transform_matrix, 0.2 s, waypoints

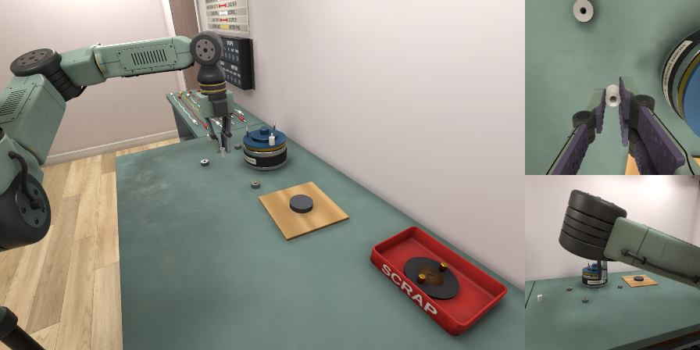R 680 82 95, 0 0 -100, 95 -30 0, 14. Base. Camera 319 -465 403, 58 61 -54, 71 -70 -4
matrix: 0.300 0.954 0.002 0.680 0.954 -0.300 0.001 0.082 0.002 0.001 -1.000 0.095; gripper: 0.014
base: 0.000 0.000 0.000

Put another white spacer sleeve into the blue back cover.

matrix: 0.300 0.954 0.000 0.700 0.954 -0.300 0.003 0.079 0.003 0.000 -1.000 0.144; gripper: 0.009
